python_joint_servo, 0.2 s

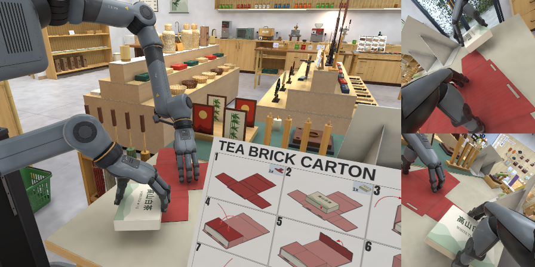R joints -3 13 -48 110 -13 -67 34, 438 -2 68, 0 1 -100, 95 30 0, 96, tips 17 -14 121, 29 103 124, 6 99 125, -17 100 122. L joints 60 71 -116 99 25 10 36, 465 237 16, 2 -3 -100, -45 89 -3, 96, tips 20 8 123, 29 -106 123, 6 -106 125, -18 -107 121. Torso joints 764. Base. Camera 690 -468 473, -21 89 -40, 97 23 1
right.servo_j([-0.045, 0.228, -0.834, 1.917, -0.220, -1.163, 0.600])
right.gripper.move(0.096)
right.move_thumb(0.017, -0.014, 0.121)
right.move_index(0.029, 0.103, 0.124)
right.move_middle(0.006, 0.099, 0.125)
right.move_ring(-0.017, 0.100, 0.122)
left.servo_j([1.040, 1.246, -2.025, 1.726, 0.430, 0.167, 0.631])
left.gripper.move(0.096)
left.move_thumb(0.020, 0.008, 0.123)
left.move_index(0.029, -0.106, 0.123)
left.move_middle(0.006, -0.106, 0.125)
left.move_ring(-0.018, -0.107, 0.121)
torso.move(0.764)
base.move(0.000, 0.000, 0.000)

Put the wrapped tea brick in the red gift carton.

right.servo_j([-0.040, 0.226, -0.833, 1.917, -0.217, -1.168, 0.598])
right.gripper.move(0.083)
right.move_thumb(0.019, 0.027, 0.126)
right.move_index(0.031, 0.086, 0.128)
right.move_middle(0.005, 0.084, 0.125)
right.move_ring(-0.019, 0.092, 0.123)
left.servo_j([1.167, 1.153, -2.193, 1.623, 0.389, 0.300, 0.669])
left.move_thumb(0.016, 0.008, 0.122)
left.move_middle(0.006, -0.105, 0.126)
